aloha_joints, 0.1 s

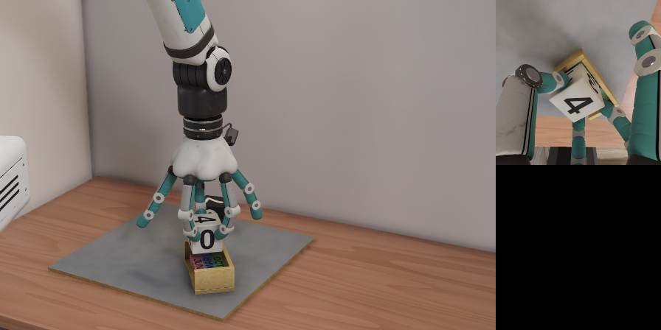R joints 28 47 103 -1 31 136, 524 -245 86, -1 -1 -100, -95 -30 1, 49, tips 0 -32 146, 90 -29 145, 19 26 146, -19 27 146, -95 -30 143. Torso joints 764. Base. Camera -652 -427 618, 94 9 -34, 10 -100 1
[0.484, 0.812, 1.790, -0.013, 0.541, 2.367, 0.31, 0.000, -0.032, 0.146, 0.090, -0.029, 0.145, 0.019, 0.026, 0.146, -0.019, 0.027, 0.146, -0.095, -0.030, 0.143, 0.764, 0.000, 0.000, 0.000]

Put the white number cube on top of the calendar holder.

[0.486, 0.834, 1.781, -0.007, 0.527, 2.359, 0.21, 0.000, -0.021, 0.142, 0.089, -0.029, 0.145, 0.014, 0.018, 0.143, -0.014, 0.018, 0.143, -0.099, -0.032, 0.141, 0.764, 0.000, 0.000, 0.000]
